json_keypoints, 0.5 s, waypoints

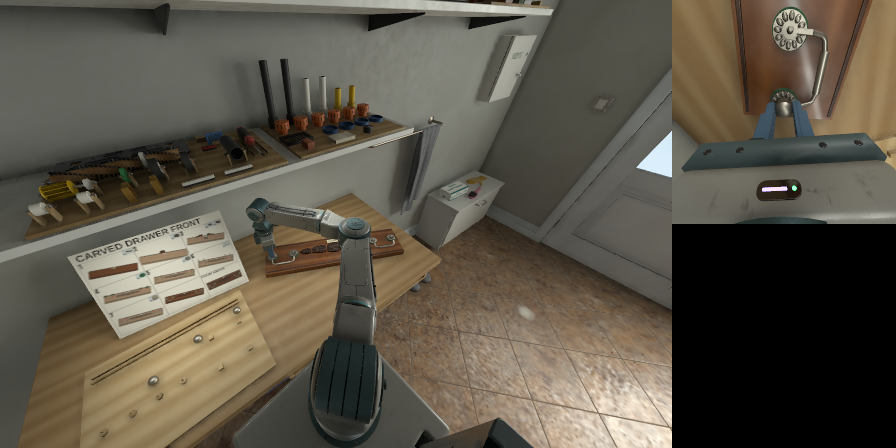R 630 -121 57, 0 1 -100, -94 35 1, 23. Base. Camera -14 94 772, 55 -50 -67, -67 -74 0
{"arm": {"points": [630.7, -121.7, 177.5, 650.4, -128.5, 57.3, 610.0, -113.5, 57.6]}, "base": [0.0, 0.0, 0.000]}

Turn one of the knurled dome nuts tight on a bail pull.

{"arm": {"points": [630.4, -121.9, 178.4, 641.1, -131.2, 58.3, 619.2, -110.9, 58.5]}}
